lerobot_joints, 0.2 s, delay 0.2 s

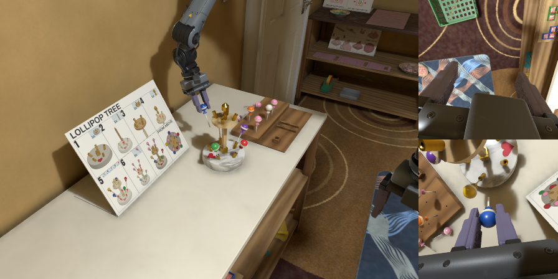R joints 61 58 -121 61 -36 30 -152, 348 -496 168, -12 34 -93, 95 -24 -21, 26. L joints 18 2 2 84 7 -103 -9, 535 285 308, 0 0 -100, 0 -100 0, 94. Torso joints 739. Base. Camera 1113 354 814, -56 -60 -57, -73 68 1
{"right_j1.pos": 60.7, "right_j2.pos": 58.2, "right_j3.pos": -120.7, "right_j4.pos": 61.2, "right_j5.pos": -35.7, "right_j6.pos": 30.1, "right_j7.pos": -152.0, "right_grip.pos": 28, "left_j1.pos": 18.3, "left_j2.pos": 2.2, "left_j3.pos": 2.0, "left_j4.pos": 84.0, "left_j5.pos": 6.7, "left_j6.pos": -102.5, "left_j7.pos": -9.2, "left_grip.pos": 100, "t1.pos": 738.6, "forward.pos": 0.0, "left.pos": 0.0, "turn_left.pos": 0.0}

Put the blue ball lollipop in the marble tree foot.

{"right_j1.pos": 64.3, "right_j2.pos": 48.2, "right_j3.pos": -127.4, "right_j4.pos": 52.2, "right_j5.pos": -37.7, "right_j6.pos": 37.4, "right_j7.pos": -164.6, "right_grip.pos": 0, "left_j1.pos": 18.3, "left_j2.pos": 2.2, "left_j3.pos": 2.0, "left_j4.pos": 84.0, "left_j5.pos": 6.7, "left_j6.pos": -102.5, "left_j7.pos": -9.2, "left_grip.pos": 100, "t1.pos": 738.6, "forward.pos": 0.0, "left.pos": 0.0, "turn_left.pos": 0.0}
